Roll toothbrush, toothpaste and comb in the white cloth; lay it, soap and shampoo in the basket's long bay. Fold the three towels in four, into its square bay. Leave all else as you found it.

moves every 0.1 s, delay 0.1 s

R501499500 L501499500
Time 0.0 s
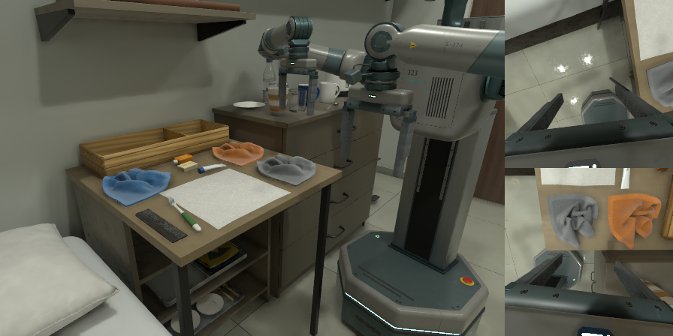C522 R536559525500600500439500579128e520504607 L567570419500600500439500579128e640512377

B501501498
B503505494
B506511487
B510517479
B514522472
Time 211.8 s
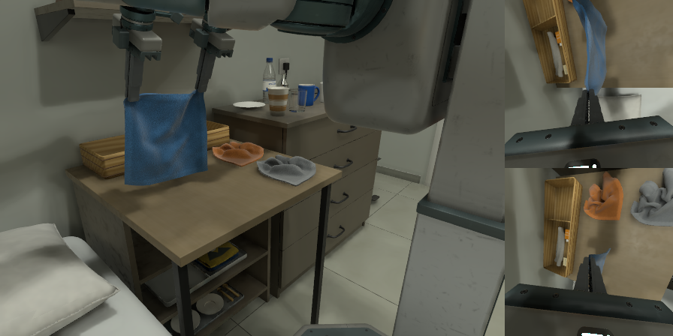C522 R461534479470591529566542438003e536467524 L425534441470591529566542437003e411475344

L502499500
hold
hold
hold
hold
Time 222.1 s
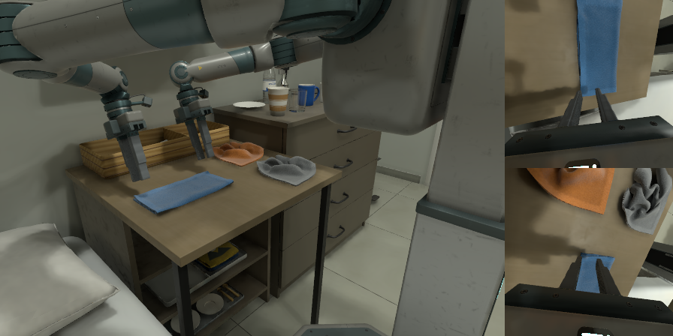C522 R462587485526594477578466447035e527508515 L424588444525594476578466448033e414501378

R523485520499480509500 L521493512499480510500
R524487520500480509500 L522494513499480510503
R524488520500480509500 L522495514499480510500
R525489521500479509504 L523496515499480510500
R527490523499479508500 L525498516500479510500
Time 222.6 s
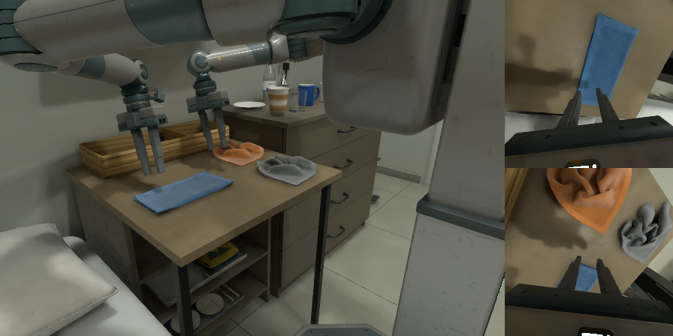C522 R472581494517597484595479475042e542502528 L433586450516597481595479476036e415498381

R529492524499478508500 L528499517500477509500e505497518
R532493526499477508500 L530500518501477509500e506497521
R534493526500476509504 L532500520501476508500
R537494527500476509500 L534500521501476509500
R537494526500476509500 L535501522501476508503
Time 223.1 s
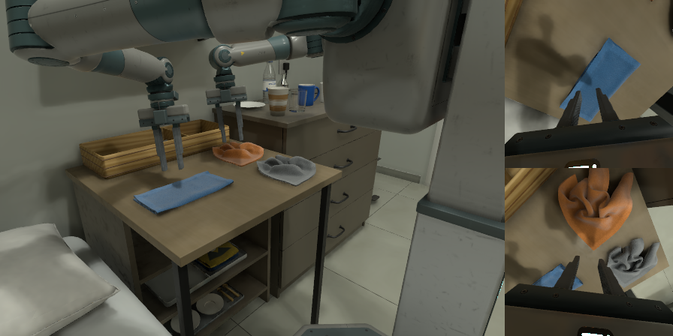C522 R483579504510599487599490505046e555500536 L443586457509598485599491505036e416497386

R536494526499477509500 L535501522501477508500
R534495524499477508504 L533502521501477508500
R531496521500477508500 L531502520501476508500
R527497518500477508500 L529503519501476508500
R523498514500478508500 L526505517502478508500e514503527
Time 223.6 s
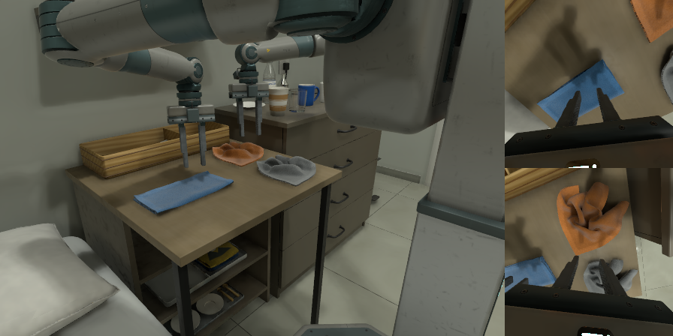C522 R498577515501599489591504541050e579499545 L458587467501599488591504541039e422498400

R519499512501480507504 L524508515502480507500e515504527
R517500510501482507500 L522511513502482506500
R515500508502482507500 L520514512502482506500
R513500507502483507500e521498502 L518517511503483506500
R510500505502483506500 L516518510503484506500
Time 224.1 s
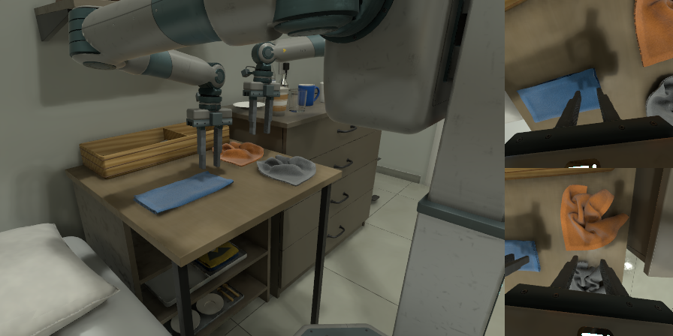C522 R505577520494599490578511562054e590499546 L466592473495599490577510562039e427500409

R506500503501488504500 L511513507502488504500
L506506503
R501499499
hold
hold
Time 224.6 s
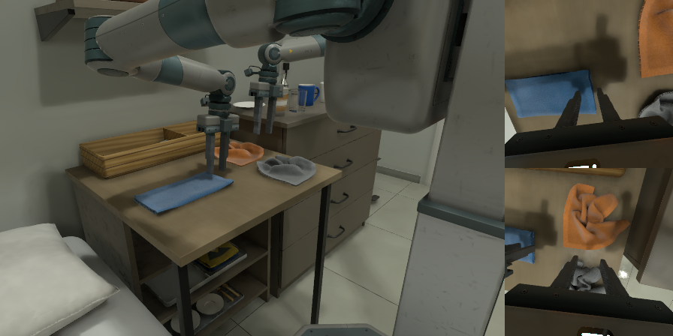C522 R507578521490599490568514572054e595498547 L470596475492599491568512572039e431503413

hold
hold
hold
R499499498 L499500498
R499499497
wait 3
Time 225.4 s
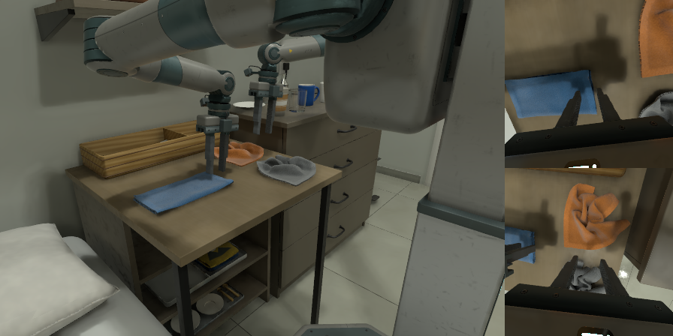C522 R507577521491599490568514572054e595498547 L470596475492599491568512572039e430504413

L499506498
L498513497
L498516497
L499513497
R500499499 L500509498
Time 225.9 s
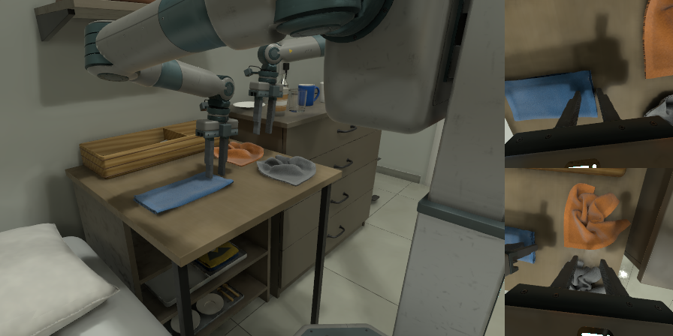C522 R507578521491599490568514572054e595498547 L469600475492599491568512572039e431506413

hold
L500503499
hold
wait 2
L499501498500500501496
L499501497499500501500
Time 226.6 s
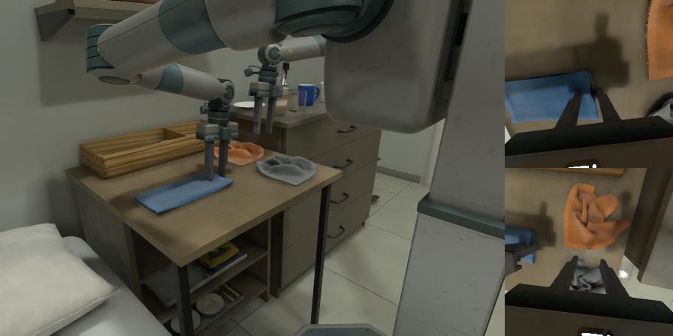C522 R507578521491599490568514572054e595498547 L469602474491599491568512572039e431507413

L498501496498500502496
L497501495497500502500
L497500495497500503496
L497501495497500503500
L497501495498500503496
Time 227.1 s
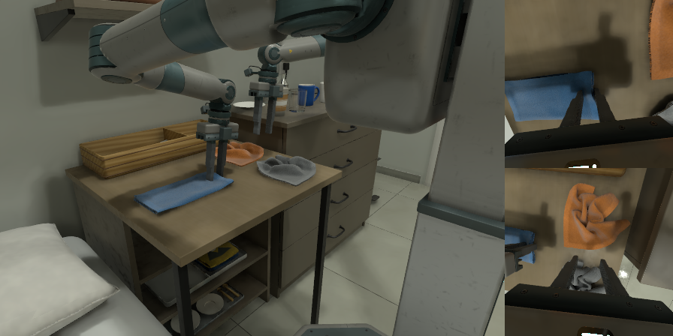C522 R507578521491599490568514572054e595498547 L468602474489599488568517572028e432507415

L497501495498500502500
L497500495498500502496
L496500495
L497500495499500501496
L497500496
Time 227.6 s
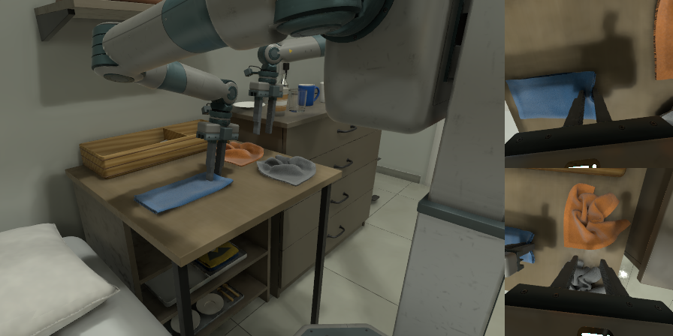C522 R507578521491599490568514572054e595498547 L467601473486598485567520571020e433507416

L497499496500500500496
L497499496
L498499497500500500497
hold
L500500498500500500497
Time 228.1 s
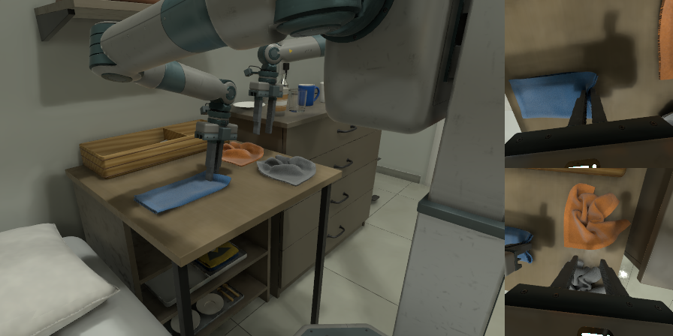C522 R507578521491599490568514572054e595498547 L466601471486598485567521571010e432506415

hold
L500500499500500500497
hold
hold
L499493498501500499500
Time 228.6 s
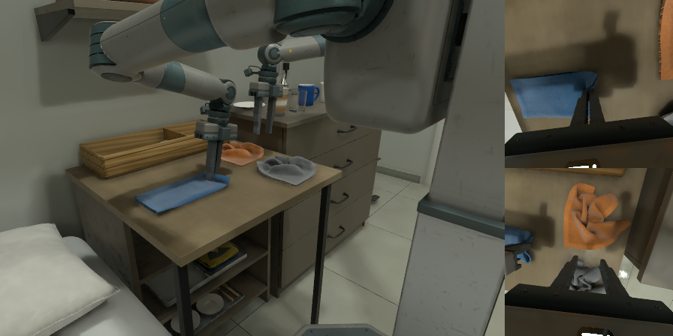C522 R507578521491599490568514572054e595498547 L466601471486598485567521571005e432506415

L498485497502500498500
L496478494503500497506e488485487
L494474492504500497500
L490471489505500496500
L488470486505500495500
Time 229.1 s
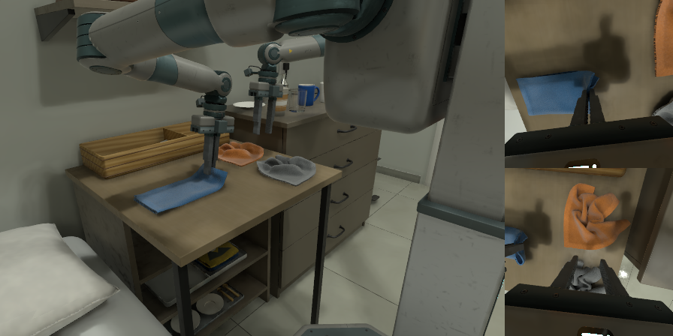C522 R507577521491599490568514572054e595498547 L464593469489599489568515572005e427501409

L484469482506500494500
L482471479506500493500
L480474477506500493500
L480478477507500493500
L479483477507500494500
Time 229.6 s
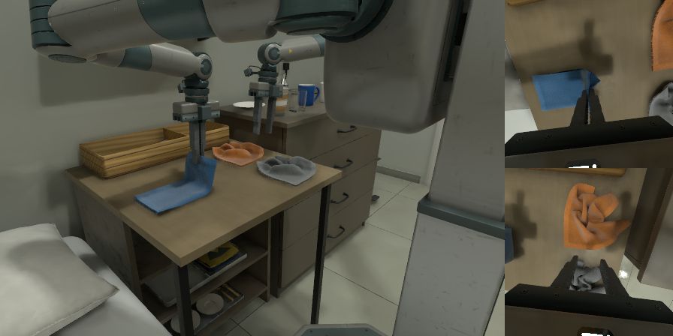C522 R507578521491599490568514572054e595498547 L458583463497600497569504572005e419496395

L481487478506500494500
L486492484504500496500
hold
hold
hold
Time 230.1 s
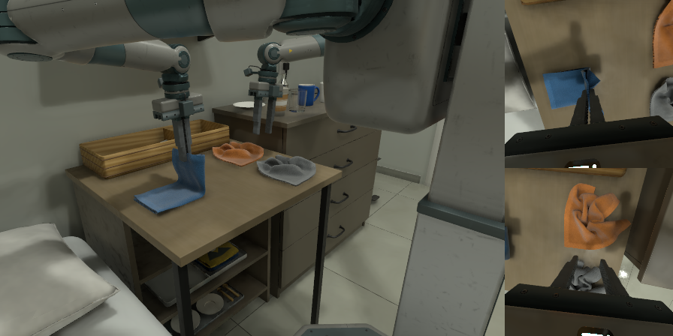C522 R507577520491599490568514572054e595498547 L452579456503600504569495572005e414494378

hold
hold
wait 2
R494500491499500501500 L491500489504500496500e495501476
R488501484498500502500 L482501480508500493500e492504453
R483502476497500503500 L474503471511500490500e491506434
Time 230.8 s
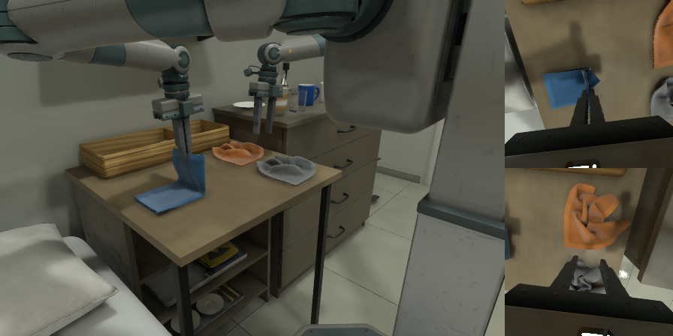C522 R506578520490599489568515572054e594499546 L450579455505600505569493572005e412494372

R480502473498500503500 L473505469511500489500
R479503472498500503500 L473509470511500489500
R479504472497500503500 L474514473511500489500
R479505472497500503500 L477520475511500490500
R478505471496500503500 L479523477511500490500
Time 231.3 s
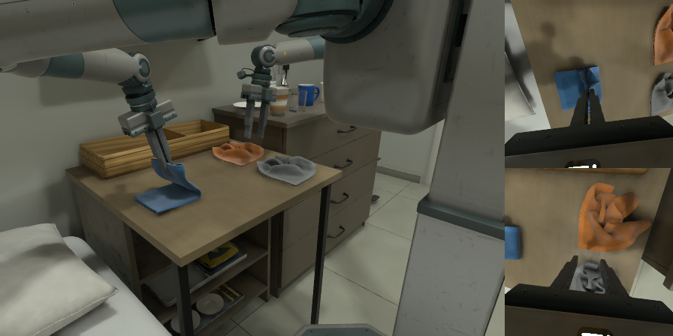C522 R498579510487598486568519571054e588501545 L440582444519596519566474570005e411498350

R477505470497500503500 L483523481510499492500
R476506468497500504500 L486521484509499493500
R476507467497500504500 L490519488508499494500
R475507467496500504500e473512491 L492517491507500494500
R474507466496500503500e470510490 L495517493507500494500
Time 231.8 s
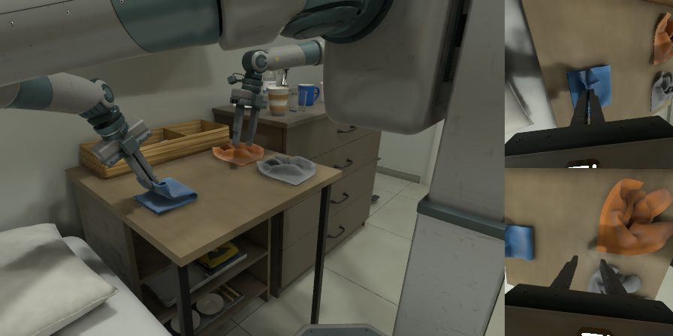C522 R488582497482597482567525570054e578506543 L433591436530590532562456565005e414505334

R475507468497500503500 L496515495506500494500
R482505476 L498510497505500496500
R491502486499500502500
R498500495
L502499500500500500500
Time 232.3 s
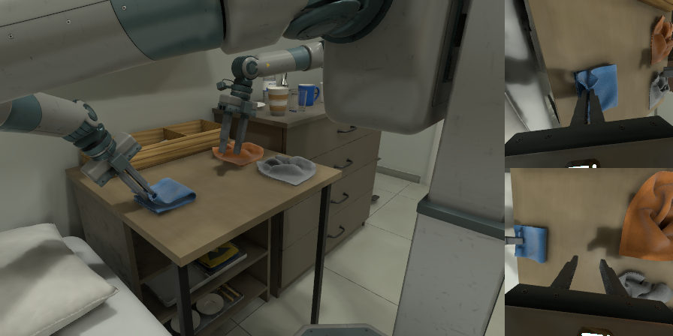C522 R479584486479595478566530569054e569510540 L431597434536585539558447561005e416509329

hold
hold
hold
hold
R502499501 L502499501
hold
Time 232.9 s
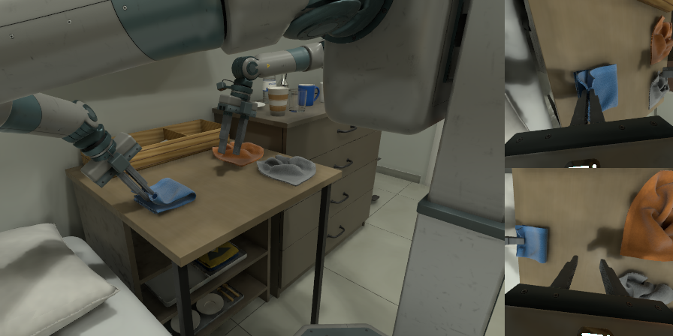C522 R479584486479595478566531569054e569510540 L431597434536585539558447561005e416509329

hold
L502499500
L502499500
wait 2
R496500494 L503497502500500500517
R490500487501500499497 L505494504500500500523
R484501480 L504490503
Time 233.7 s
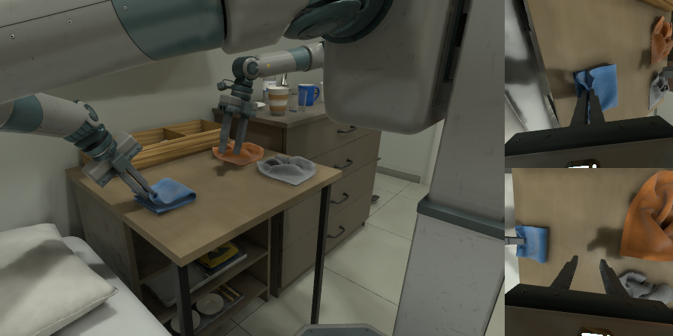C522 R479585485479595478566531569053e567510539 L432597435536585539558447562027e416509330

R480501476 L501486500
R476501472502500499500 L495481494499502502500
R473501467502500499497 L491477489499504504504
R468501462502500498500 L487474485498506506500e498482494
R465502459502500498500 L484474482498507507500
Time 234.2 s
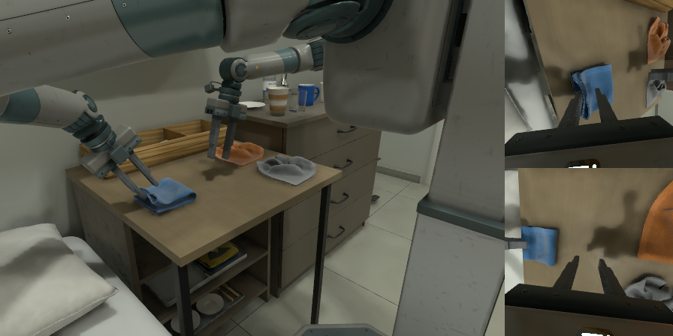C522 R469585474481596480566528570048e552511532 L430590433535586537561449560032e416505327

R464503459502500498500 L484475481497511509500
R466504460502500499500 L485477482497515512500
R469505464502500499500 L487478483496517514500
R473506468502500499497 L488480483496518514500
R476508472 L489482483495519514500
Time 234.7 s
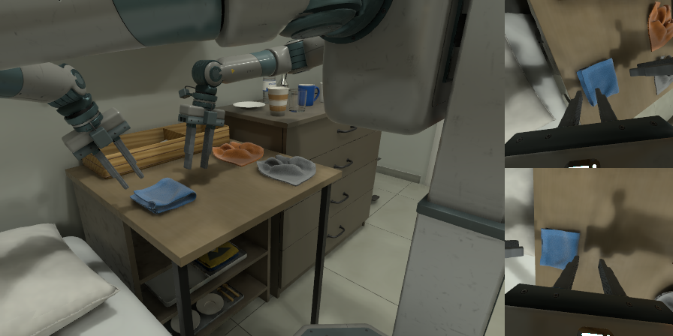C522 R454587458484597482567524570048e533513518 L423581426527592528578462549032e415498325

R479509475 L489484484495518514500
R486507483 L493489489496513510500
R493503491 L497493494
hold
hold
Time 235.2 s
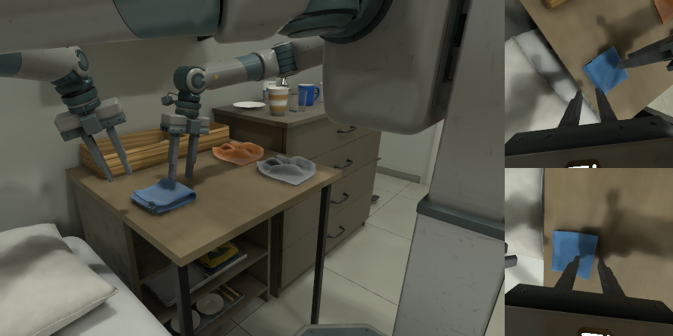C522 R447590450485597483567523571045e526514512 L420576421518597519591476535032e415495325

hold
hold
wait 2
R501506500501500499503
R500513499502500499505
R500518499503500498500
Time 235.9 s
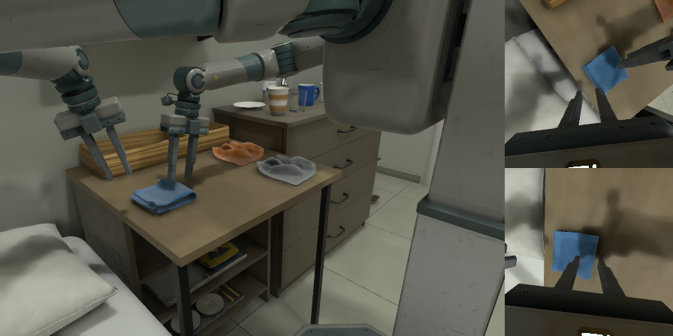C522 R447591450485597484567522571050e525515511 L420576421518597519591476535032e415495325

R500518498
R500516499
R500514499
R500512499
R500511499500500500500
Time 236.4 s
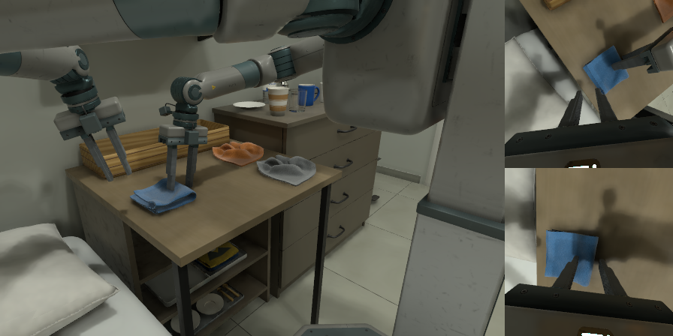C522 R447599449486598486567520571050e524518508 L420576421518597519591476535032e415495325

hold
hold
hold
R500502498499500501496
R499501497
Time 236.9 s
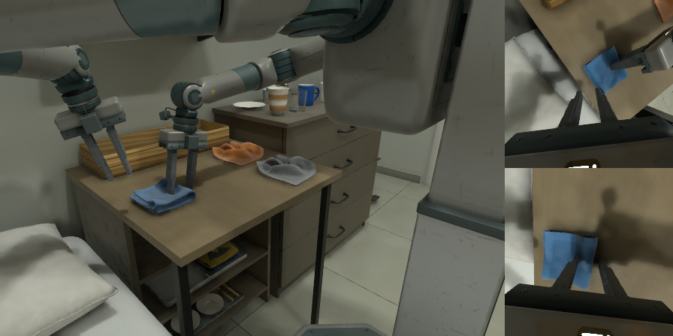C522 R446601449486598486567520571050e524519507 L420576421518597519591476535032e415495325

R498502496498500502496
R498501496497500503500
R498501496497500503496 L501499500
R498501496497500503500
R498501496497500503496
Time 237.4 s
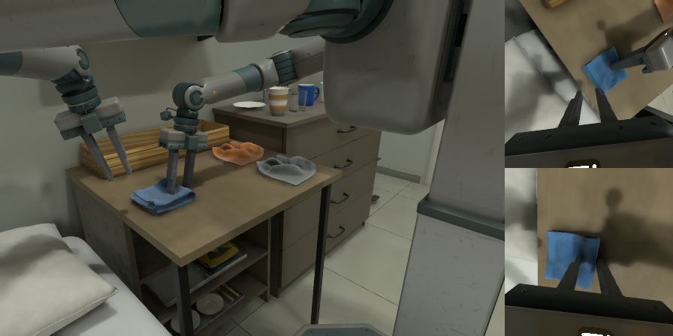C522 R445601448483597482567524570039e525520508 L420576421518597519591476535032e415495325

R498501496497500503500
R498500496497500503496
R497500496
R498500496499500501496
R498500496
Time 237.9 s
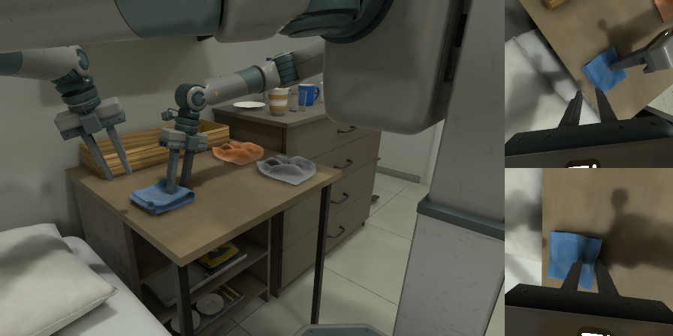C522 R444600447480596479566529569027e527522509 L420576421518597519591476535032e415495325

R498499497500500500496
R499499497
R500499498500500500496
hold
R501500500500500500496
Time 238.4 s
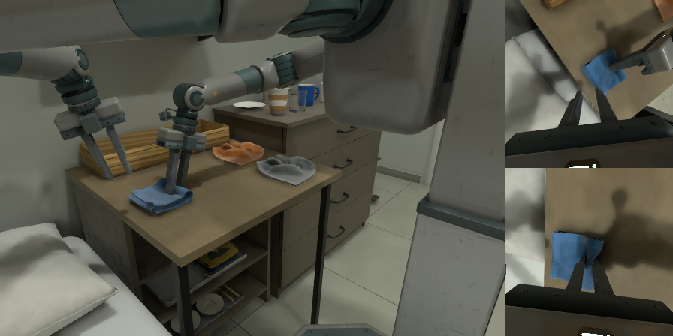C522 R443600446480596479566529569019e526522508 L420576421518597519591476535032e415495325

hold
R501500500500500500496
hold
R502500500500500500496
hold
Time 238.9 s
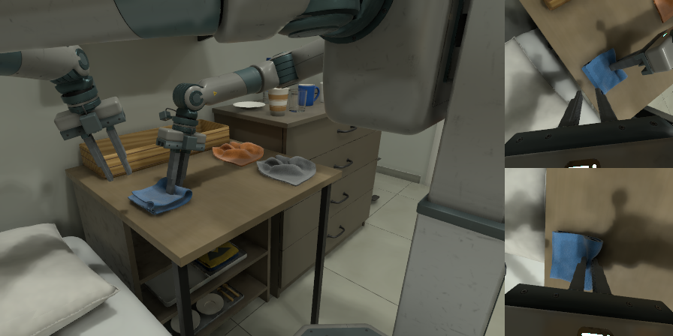C522 R443600446480596479566530569012e526522508 L420576421518597519591476535032e415495325

R502500500500500500497
R502495501
R502486502498500502497
R503476504497500503500
R504469507496501504497
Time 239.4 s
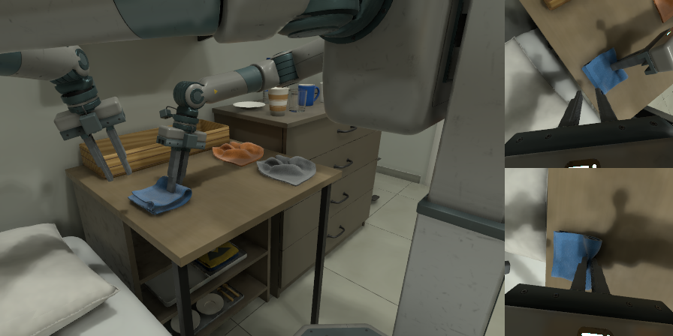C522 R443598446479595478565531569010e526521509 L419576421518597519591476535032e415495325

R506464510496503505500
R507460514495509505500
R508456518495514506500
R509454524495517506500
R510454529495518506500
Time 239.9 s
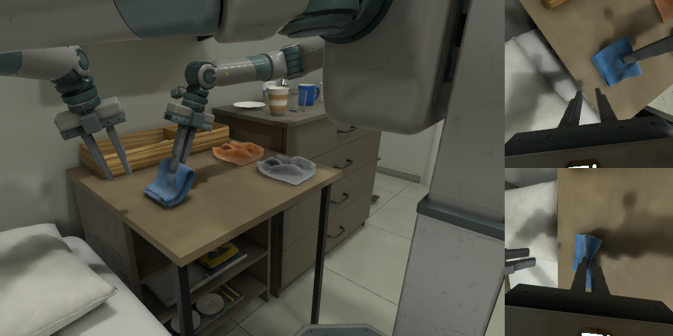C522 R445582451470592475570539560010e533516518 L420576421518597519591476535032e415495325

R511457533495518505500
R511462535496519505500
R510466537497520506500
R509470539498521506500
R508473542499522506500
